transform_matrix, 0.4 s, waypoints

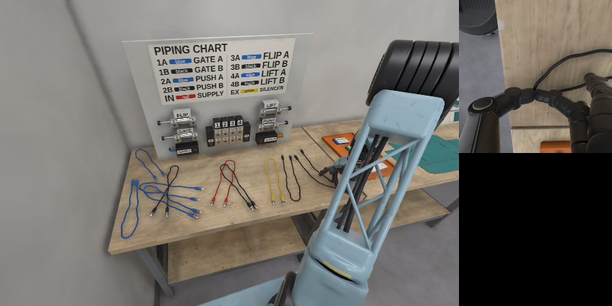R 465 -487 27, 4 0 -100, 100 -9 4, 0, tips 0 -13 160, 30 95 177, 0 7 163, -30 94 177. Base. Head -16 40. Camera 22 179 750, 74 -21 -64, -28 -96 0
matrix: 0.085 0.996 0.036 0.465 0.996 -0.085 0.003 -0.487 0.006 0.036 -0.999 0.027; gripper: 0.000; thumb: 0.000 -0.013 0.160; index: 0.030 0.095 0.177; middle: 0.000 0.007 0.163; ring: -0.030 0.094 0.177
base: 0.000 0.000 0.000
head: -0.281 0.698

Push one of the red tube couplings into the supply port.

matrix: 0.084 0.996 0.037 0.462 0.996 -0.084 0.001 -0.486 0.004 0.037 -0.999 0.013; thumb: 0.000 -0.013 0.155; index: 0.030 0.106 0.170; middle: 0.000 0.004 0.155; ring: -0.030 0.113 0.166
